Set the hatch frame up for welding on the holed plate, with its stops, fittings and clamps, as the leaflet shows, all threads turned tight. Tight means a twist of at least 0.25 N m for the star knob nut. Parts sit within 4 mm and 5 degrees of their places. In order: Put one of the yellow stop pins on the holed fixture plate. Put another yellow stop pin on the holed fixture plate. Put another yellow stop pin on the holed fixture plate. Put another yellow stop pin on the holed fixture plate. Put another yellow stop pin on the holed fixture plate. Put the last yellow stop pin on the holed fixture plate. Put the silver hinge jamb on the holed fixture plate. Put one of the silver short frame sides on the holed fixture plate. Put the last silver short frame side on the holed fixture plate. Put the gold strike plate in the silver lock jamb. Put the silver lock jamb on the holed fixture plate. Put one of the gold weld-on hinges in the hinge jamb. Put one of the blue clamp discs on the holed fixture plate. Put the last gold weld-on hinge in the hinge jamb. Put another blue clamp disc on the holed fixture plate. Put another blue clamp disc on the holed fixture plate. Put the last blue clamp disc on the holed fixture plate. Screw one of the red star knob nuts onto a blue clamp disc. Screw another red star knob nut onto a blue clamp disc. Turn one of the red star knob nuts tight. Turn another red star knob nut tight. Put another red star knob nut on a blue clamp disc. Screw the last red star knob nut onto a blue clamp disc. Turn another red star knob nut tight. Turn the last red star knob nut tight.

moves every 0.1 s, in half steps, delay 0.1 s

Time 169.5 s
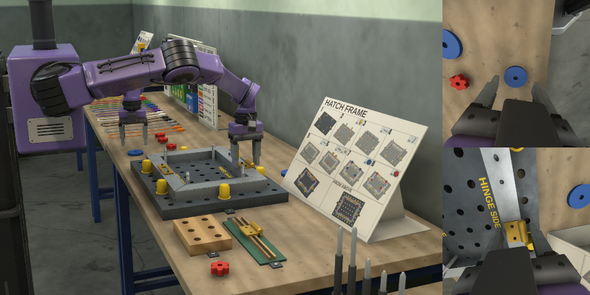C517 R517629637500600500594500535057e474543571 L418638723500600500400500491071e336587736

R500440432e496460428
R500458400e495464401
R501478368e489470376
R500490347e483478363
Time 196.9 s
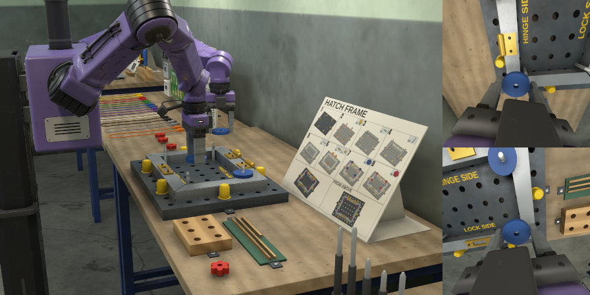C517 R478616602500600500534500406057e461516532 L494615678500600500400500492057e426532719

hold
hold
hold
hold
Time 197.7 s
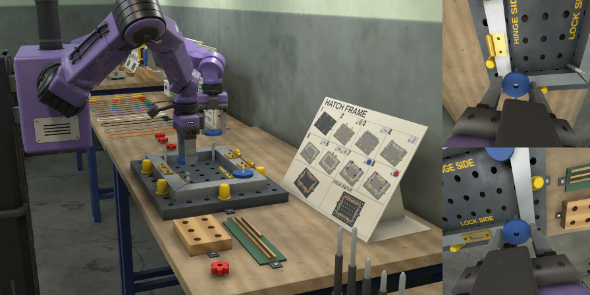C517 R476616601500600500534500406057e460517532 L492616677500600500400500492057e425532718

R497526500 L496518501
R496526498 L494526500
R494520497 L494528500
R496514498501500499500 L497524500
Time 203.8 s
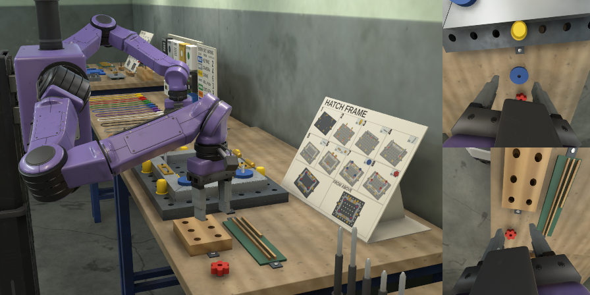C517 R496622512500600501569499572055e417588494 L460628713501600500400501492072e391536744

R520584410496444498500e491526511 L487556515
R512586445496466498500 L494548508500498500500
R507572472 L497538503
R502546487
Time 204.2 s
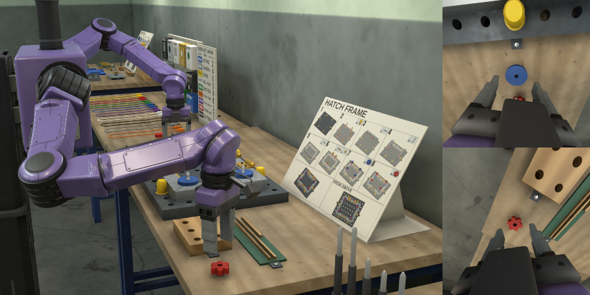C517 R499633501500600500549500587055e416592496 L458636714500600500400500491072e392539744

hold
hold
hold
hold
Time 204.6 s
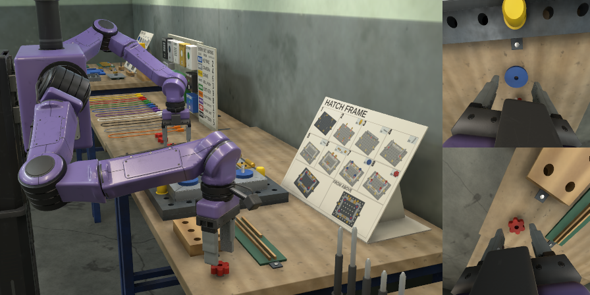C517 R499636500500600500549500587055e415593496 L458637714500600500400500491072e392540744

hold
L500508500
L500518500
L500534500
L500544500
L500544500
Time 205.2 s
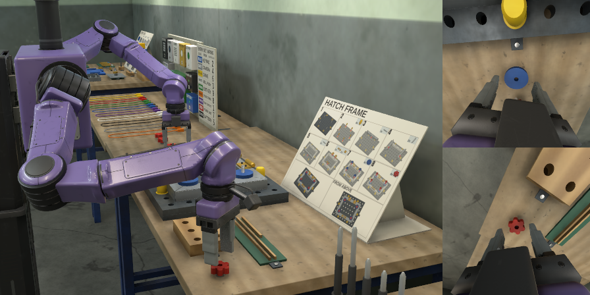C517 R499636500501600500549500587055e415593496 L458639714500600500400500491072e393541744

L500536500
L500524500
R500500500
hold
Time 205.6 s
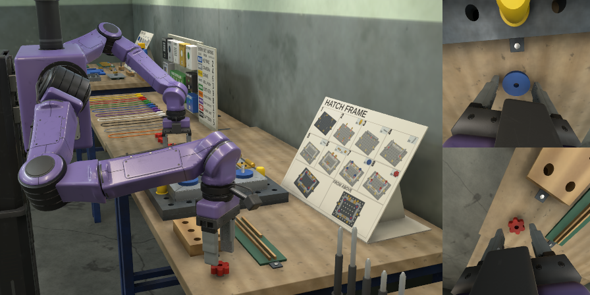C517 R499636500501600500549500587055e415593496 L458646714500600500400500491072e396543744

hold
hold
L500500500500500500474
hold
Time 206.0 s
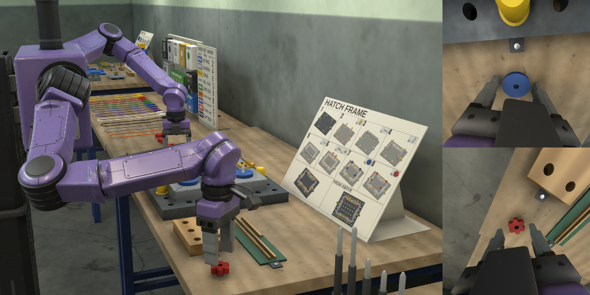C517 R499637500500600500549500587055e415593496 L458646714500600500400500491069e396543744

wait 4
L500486500
L500468497
L498436483
L496408463
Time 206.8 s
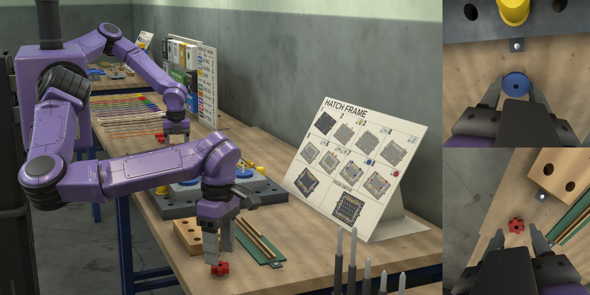C517 R499637500500600500549500587055e415593496 L458644714500600500400500491057e394542744

L493386430
L488378399
L487392371
L485414351
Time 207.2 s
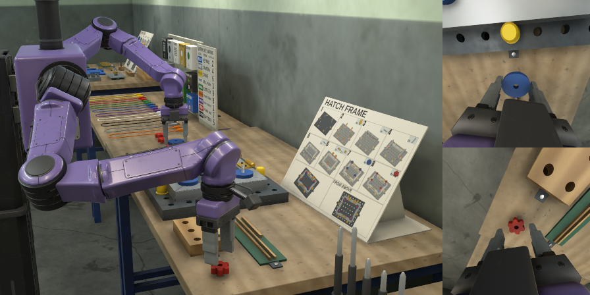C517 R499636501500600500549500587055e415593496 L458630706501600500400501491057e392536743

L484446338
L484470335
L483488347
L485498364
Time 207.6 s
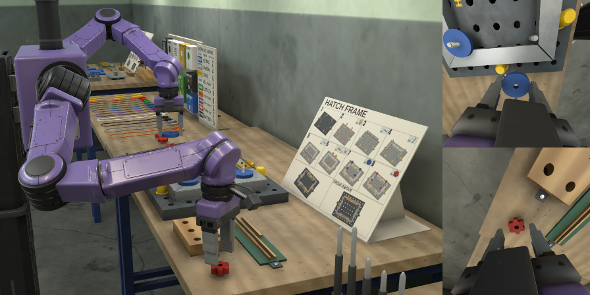C517 R499636500501600500549500587055e415593496 L455619684501600501400501491057e401529737

L487504395
L490510425
L495516456
L497520479
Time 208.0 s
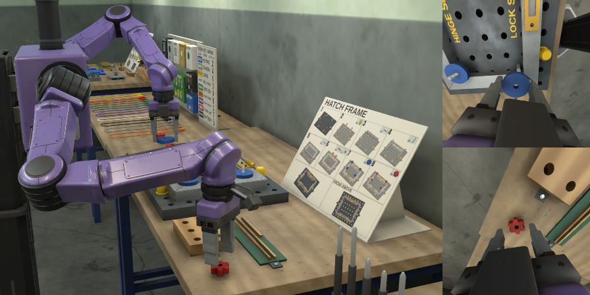C517 R499637500500600500549500587055e415593496 L453619666500600501400501491057e412527729

hold
hold
L500502500
hold
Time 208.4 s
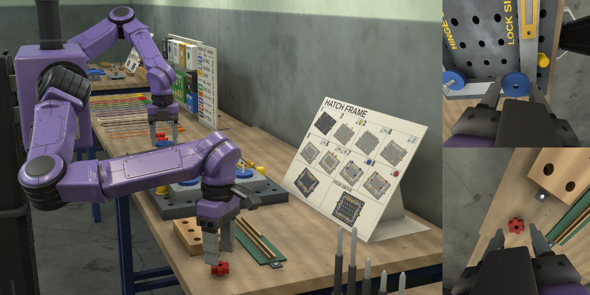C517 R499637500500600500549500587055e415593496 L453622663500600500400500491057e414529727

hold
L500500500
L500502500
L500506500
L500508500
L500510500
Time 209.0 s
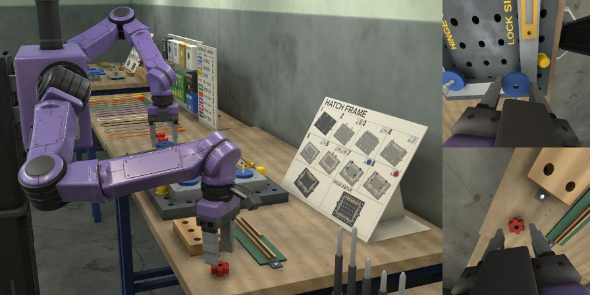C517 R499637500500600500549500587055e415593496 L453622663500600500400500491057e414529727

L500512500
L500514500
L500514500
L500514500
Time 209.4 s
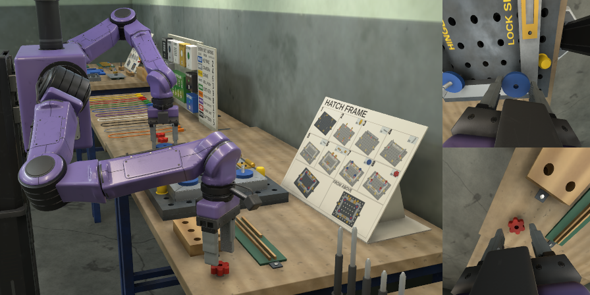C517 R499637500501600500549500587055e415593496 L453624663500600500400500491057e415530727

L500514500
L500514500
L500512500
L500512500
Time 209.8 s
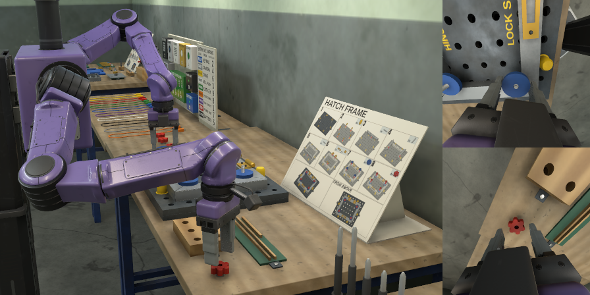C517 R499637500501600500549500587055e415593496 L453627663500600500400500491057e416531727

L499512501
L499514501
L500514500
L500514500
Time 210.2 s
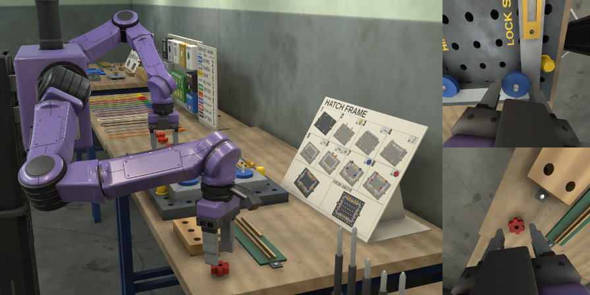C517 R499637500500600500549500587055e415593496 L453629663500600500400500491057e417532726

L500514500
L500510500
hold
L500504500500500500515
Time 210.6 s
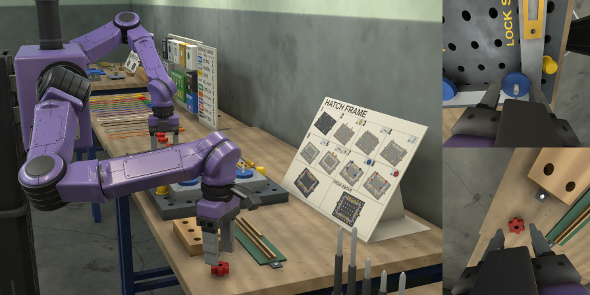C517 R499637500500600500549500587055e415593496 L453631663500600500400500491057e418533726

hold
hold
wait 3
L499486501e494486497
L497474503
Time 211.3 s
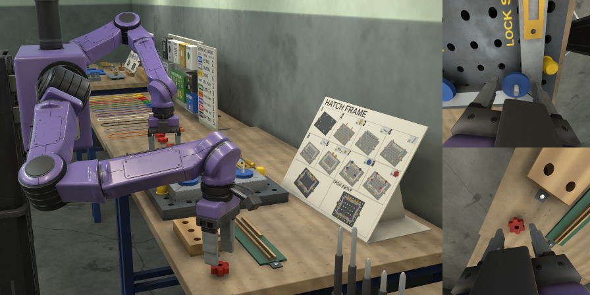C517 R499637500501600500549500587055e415593496 L453631663500600500400500491072e418533726

L497464514500494500500
L495464530500486500500
L489474565500470500500
L482484601500454500496
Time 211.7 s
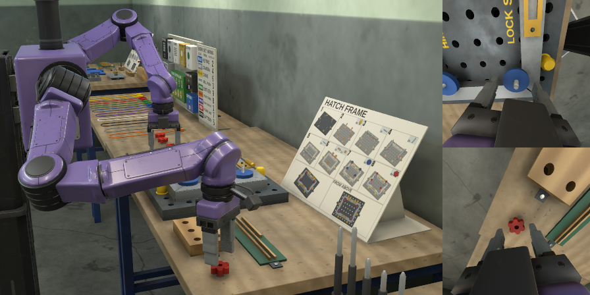C517 R499637500500600500549500587055e415593496 L453627664500600500401500489072e415530727

L478494638500438500500
L473498662500426500495
L469500676500420500500
L468500680500416500497
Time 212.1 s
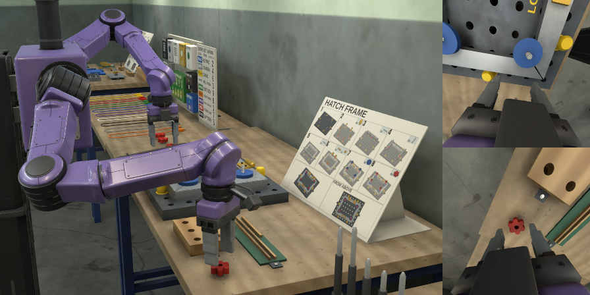C517 R499637500500600500549500587055e415593496 L451625682501600500407501462066e401531738

L466500681501414501500
L467500683501414501500
L466502684501414501500
L466502684501414501495
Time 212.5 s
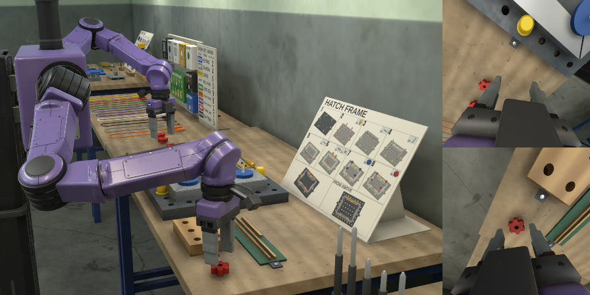C517 R499637500501600500549500587055e415593496 L446625709501600500432500426063e377539747

L466502684501414501500
L466502684501414501497
L466504684500414503500
L467504683500416503500
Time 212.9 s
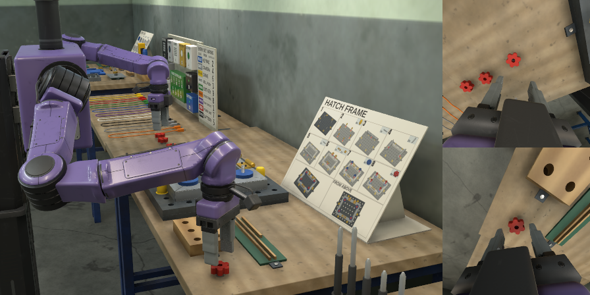C517 R499636500501600500549500587055e415593496 L441625741501600500476500403055e357557749

L468506674500420503500
L470510662501426501500
L475530632503438500500
L482552598503454500500e520468506
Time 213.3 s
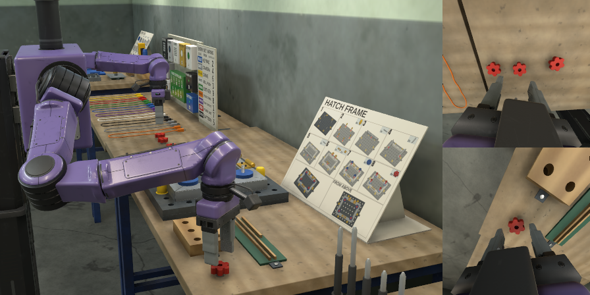C517 R499636500501600500549500587055e415593496 L437626766501600499517499401055e355561749

L489562562e525468507
L496558534503486500500e527474505
L499540514e520486504
Le510494502
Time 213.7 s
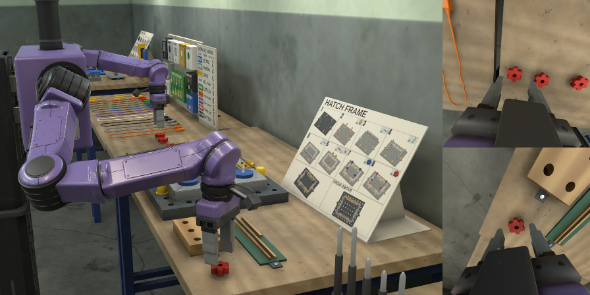C517 R499636500501600500549500587055e415593496 L435634776500600499532499405055e358557749

hold
hold
hold
R500508500 L501508501500498500500
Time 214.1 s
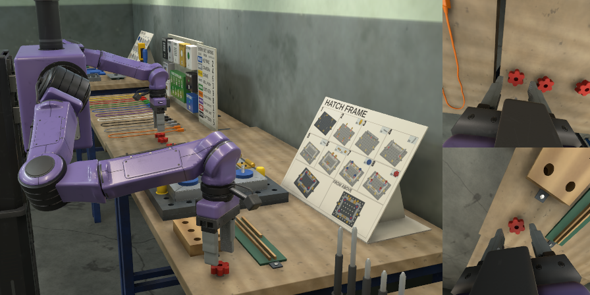C517 R499636500501600500549500587055e415593496 L435637776501600500533500406055e359556750

R500518500 L503518503
R500534500 L503534503500496500500
R501544501 L503544503
R501544501 L501544501
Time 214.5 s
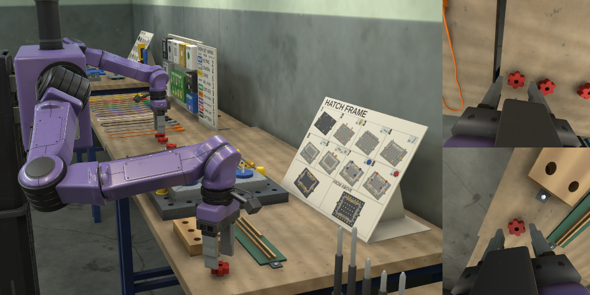C517 R499640500500600500549500587055e415594497 L435641777500600500534500406055e362555750

R501536501 L501536501
R500524500 L500524500
hold
hold
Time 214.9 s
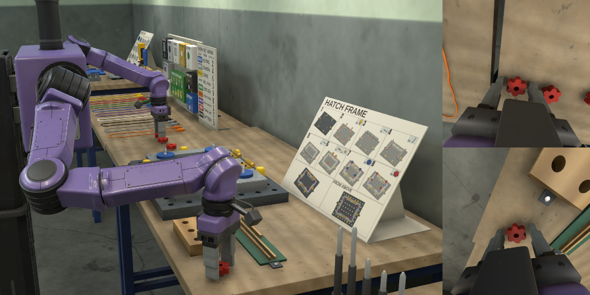C517 R499645501500600500549500587055e415595497 L435645777500600500535500406055e364554750

hold
hold
R500500500500502500473 L500500500500500500473
hold
hold
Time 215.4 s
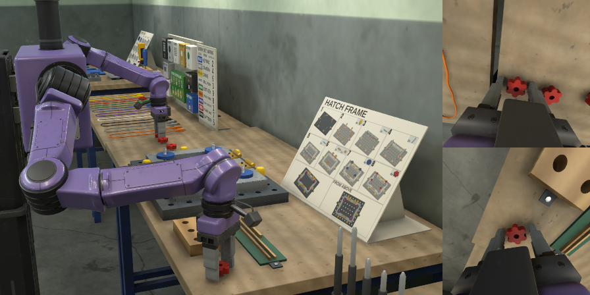C517 R499645501501600500549500587040e415595498 L435645777501600500535500406040e364554750

hold
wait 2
R499484501 L501484499
R500464506500496500500 L502464496
R502428523500490500500 L512428481500506500500
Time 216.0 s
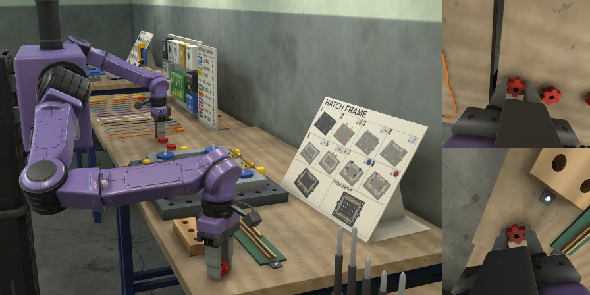C517 R499645501501600500549500587037e415595497 L435645777501600500535500406037e363554750

R507398546500480500500e521450478 L521400461500512500500
R511378585501464501500e538436476 L541378427500522500500
R517374621501450501500e556424478 L558376397500530500500
R520396651501438501500 L573396370500536503500
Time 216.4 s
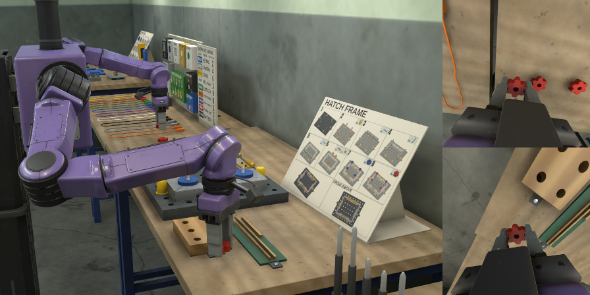C517 R500632506501600500542500591037e417589495 L438633772501600500530500405037e360555750

R522426668501430501500 L582424356500540503500
R523458678501426501500e592368496 L587456343499544501500
R523480681500424500500 L588480339499546501500
R521492682500422500500 L590494338499546499500
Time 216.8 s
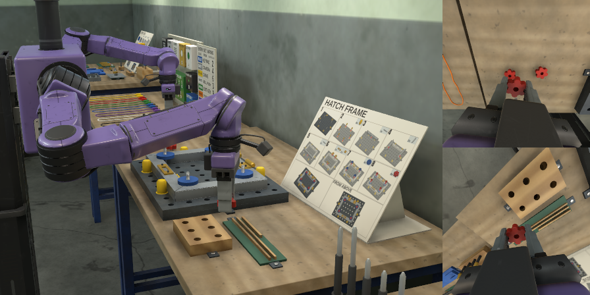C517 R503619529500600500510500600037e429574492 L449619752500600501511501401037e368544749

R521498682501422499500e620318571 L591500337497546500500
R523500681503424500500e621346598 L591504337497546500500
R523502683503424500500e619386616 L591504337497546500500
R524502688503422500500 L591502334497546500500
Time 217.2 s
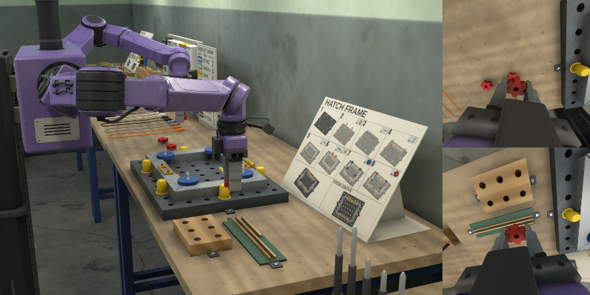C517 R507617556500600498470502595037e447546500 L463618729500600501487501401037e385535745

R522502689503422500500 L591502334497546497500
R522502692504422499500 L591502334497546497500
R521500688504422499500 L588504336497546497500
R520500678503426500500 L585502345497544500500
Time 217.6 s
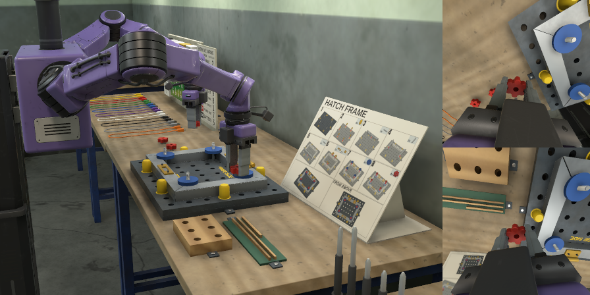C517 R511618587500600499432501573037e467533526 L478618702500600501462501408037e410531732

R519500662503434500500e557512627 L576504359497540500500
R515504628503448500500 L561506386497530500500
R512508592503462500500 L543512417499522499500
R506514554 L525516450
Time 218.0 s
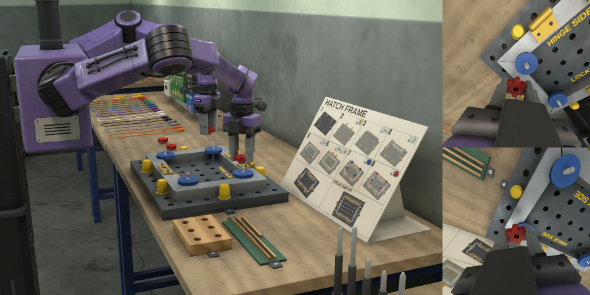C517 R514618610500600499411500546037e475535543 L489618682500600501444501417037e423533721

R503516527501488499500 L512520472
R502514511 L505516487
hold
hold
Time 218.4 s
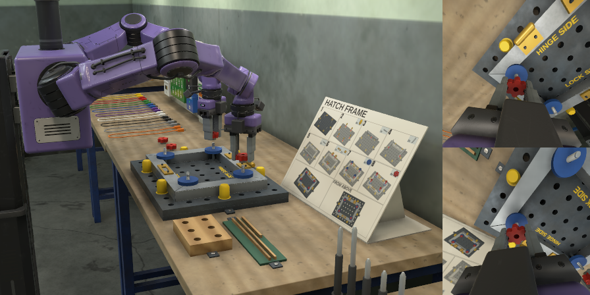C517 R514620615500600500408500540037e476537546 L492621677501600500441501419037e425534719

hold
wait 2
R500500500 L501502501
R499502501 L501504501
R499506501 L501508501
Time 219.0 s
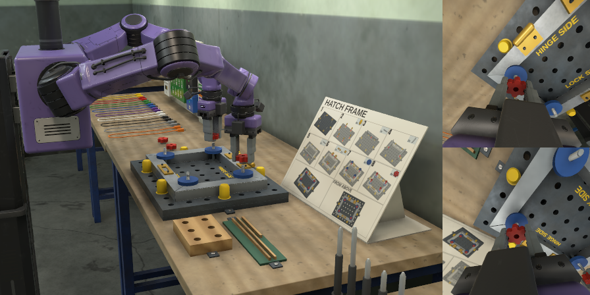C517 R515621615500600500408500540037e476537546 L492621677501600500441501419037e426535719

R499510501 L500510500
R500512500 L500512500
R500514500 L500514500
R500514500 L500514500
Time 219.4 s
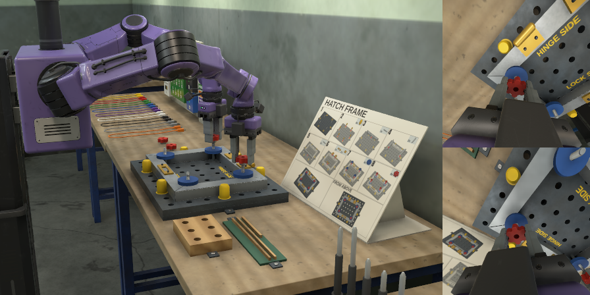C517 R515622615500600500408500540037e476538547 L492623677501600500441501419037e426536718

R500514500 L500514500
R500514500 L500514500
R500514500 L500514500
R500514500 L500514500
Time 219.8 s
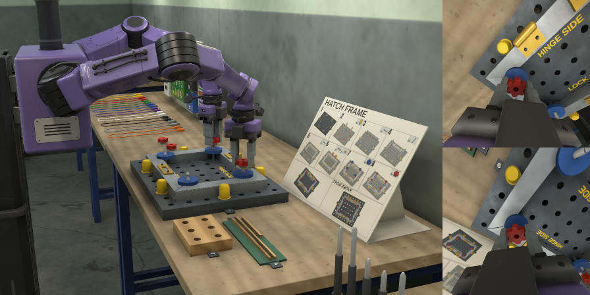C517 R515625615500600500408500540037e477539547 L492625677501600500441501419037e427537718

R500512500 L500512500
R500510500 L500510500
hold
hold
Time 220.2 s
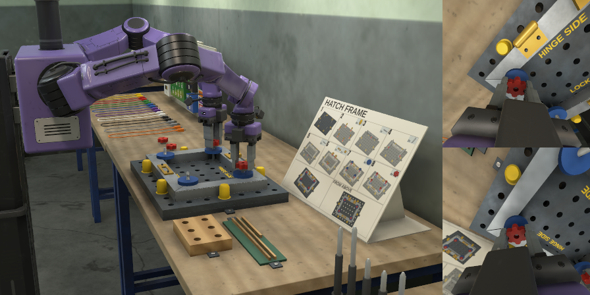C517 R514626615500600500408500540037e477539547 L492627677501600500441501419037e427538718

hold
hold
hold
R501498501501544499500 L500500500500546500500
R501498501501590499500 L500502500500590500500
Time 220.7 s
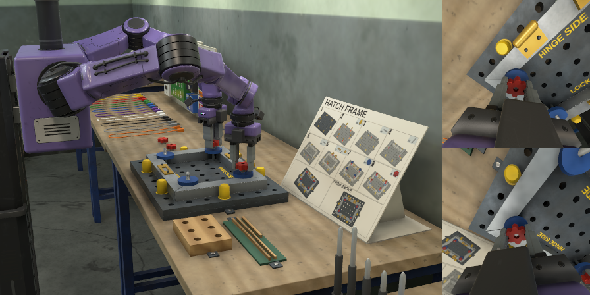C517 R514627615500600500409500542037e477539548 L492627677501600500439501421037e427538718

R501500501500630500500e492468521 L500502500500630500500
R501500501501646499500 L500502500500646500500
R501500501501652499500 L500502500500652500500
R501500501501652499500 L500502500500654500500
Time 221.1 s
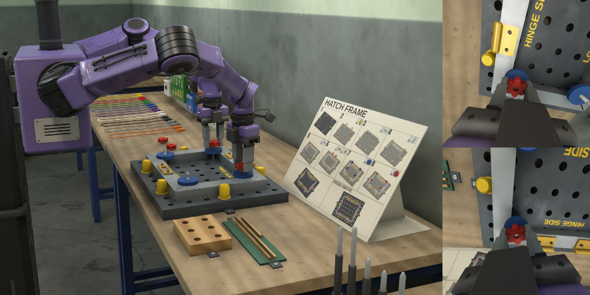C517 R514627615500600500449500586037e476535550 L492627677501600500405500470037e427538719

R501500501501654499500 L500502500500656500500
R501500501501654499500e484458536 L500502500500656500500
R501500501501654499500 L500502500501656499500
R501500501501654499500 L500502500501656499500
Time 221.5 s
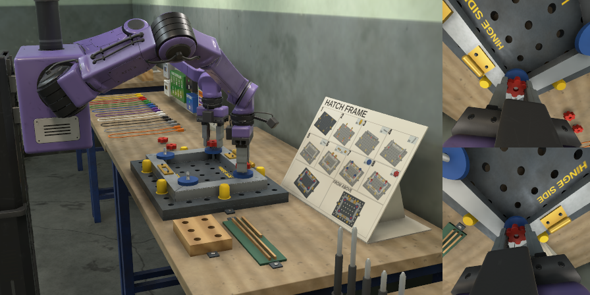C517 R514627615500600500526500596037e474529556 L492627677500600500412500548037e427539719

R501500501501654499500 L500502500501656499500
R501500501501654499500 L500502500501656499500
R501500501501654499500 L501502499501656499500
R501500501501656499500 L501502499501656499500
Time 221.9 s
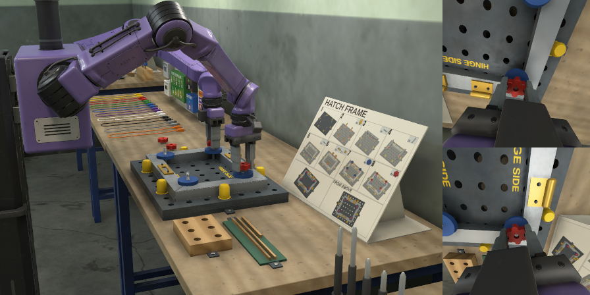C517 R514627615500600500592500539037e470522565 L492627677500600500485500599037e427539719

R501500501501656499500 L501502499501656499500
R501500501501654499500e474474554 L501502499501656499500
R501500501501654499500 L501502499501656499500
R501500501501654499500 L501502499501656499500
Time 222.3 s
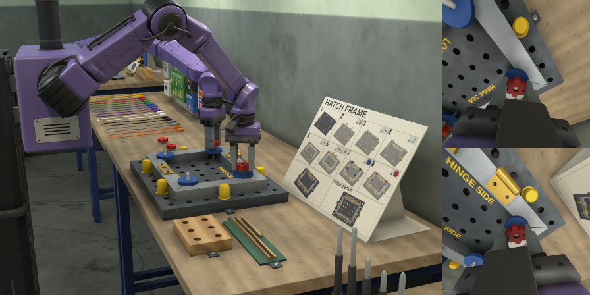C517 R514627615500600500592500460037e466517573 L492627677500600500561500579037e427539719

R501500501501654499500 L501502499501656499500
R501500501501654499500 L501502499501656499500
R501500501500654500500 L501502499501656499500
R501500501500654500500 L501502499500656500500
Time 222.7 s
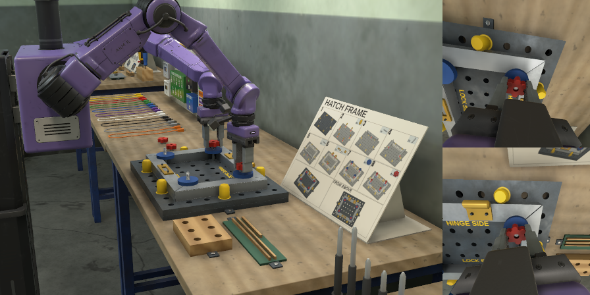C517 R514627615500600500535500406037e462515582 L492627677500600500599500510037e427539719

R501500501500654500500 L501502499499656499500
R500500500500654500500 L501502499499656499500
R500500500500654500500e476502544 L501502499500656500500
R500500500500654500500e483502526 L501502499500656500500
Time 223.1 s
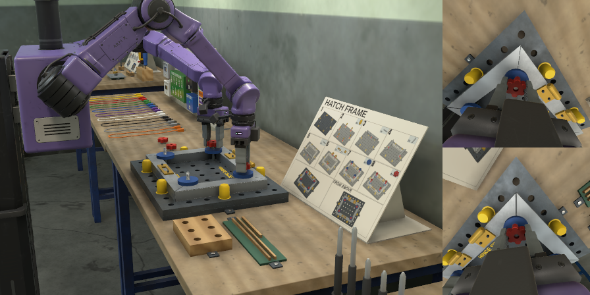C517 R514627615500600500465500406037e459515589 L492627677500600500582500443037e427539719

R500500500500654500500e493502510 L500502500500656500500
R500500500500646500500e494502508 L500502500500648500500
R500500500500610500500 L500502500500610500500
L500502500500566500500
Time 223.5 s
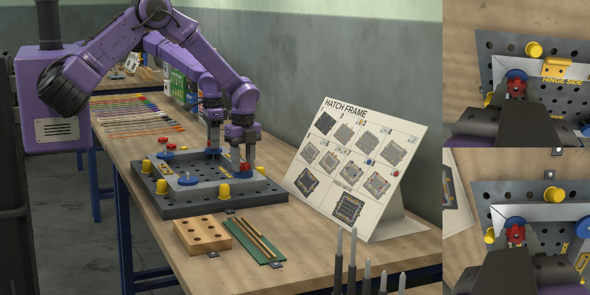C517 R514627615500600500406500465037e456516593 L492627677500600500509500400037e427539719

hold
hold
hold
hold
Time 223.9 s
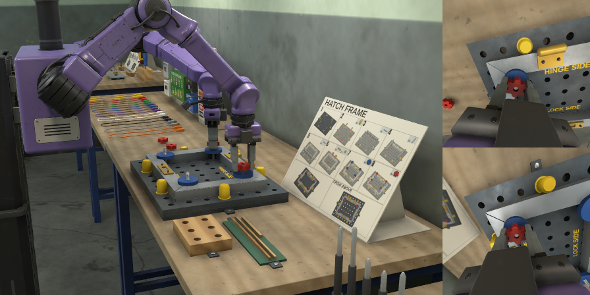C517 R514627615500600500403500477037e456516593 L492627677500600500497500400037e427539719

R500500500500500500512 L500502500500500500512
hold
hold
hold
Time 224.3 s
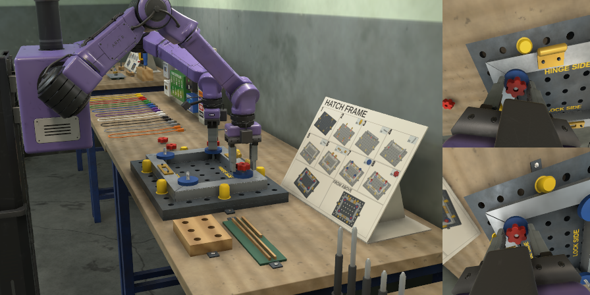C517 R514627615500600500403500477049e456516593 L492628677500600500496500400049e427540719

R500498500500494500500 L500498500500492500500
R500500500500454500500 L500498500500454500500
R500500500500408500500 L500498500499408499500e500494497
R500500500500370500500 L500500500499370499500
